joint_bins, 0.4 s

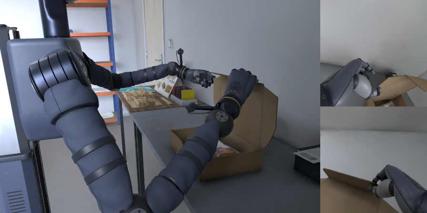R joints 19 30 -18 111 -22 6 69, 596 -124 303, 78 62 -13, 16 1 99, 0, tips 15 43 123, 16 55 126, 6 46 63, -10 43 56, -22 42 51. L joints 50 54 -41 85 112 -41 30, 646 222 245, 5 -94 -35, -100 -6 0, 26, tips 15 -18 124, 15 -75 126, 6 -43 75, -10 -40 66, -21 -39 60. Torso joints 642. Base. Camera 136 -804 433, 25 94 -25, 96 -27 -4

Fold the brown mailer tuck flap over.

120 95 150 100 118 184 98 0 128 128 128 128 128 128 128 128 128 128 128 128 128 128 128 128 128 128 128 128 128 128 70 128 128 128 128 128 128 128 128 128 128 128 128 128 128 128 128 128 128 128
